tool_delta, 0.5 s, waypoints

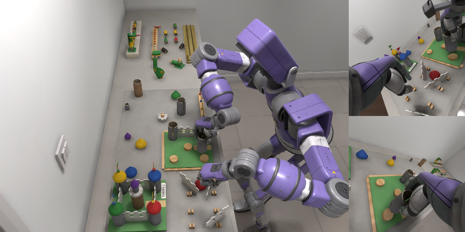R 110 989 882, 0 100 1, -70 -1 71, 40, tips 15 18 124, 24 73 125, 6 74 125, -10 43 56. L 120 944 618, -1 100 1, 92 1 -39, 14, tips 15 -32 125, 24 -61 126, 6 -61 125, -10 -40 66. Base. Camera 1976, -1 69 72, 100 2 0

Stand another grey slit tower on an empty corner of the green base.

R503479527501500503486t501516497i499492499m500492498r500500500 L486509513499500495499t500501500i500500500m500500500r500500500 B500500500
